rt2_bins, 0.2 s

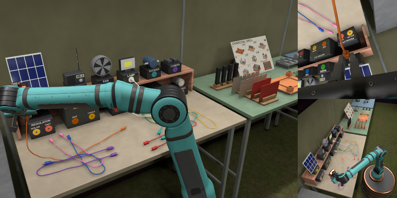R 467 666 249, 72 -2 -69, 3 100 0, 12. Base. Camera -638 446 819, 86 -25 -45, -28 -96 -1

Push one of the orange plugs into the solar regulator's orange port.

0 148 116 98 128 128 140 254 128 128 128
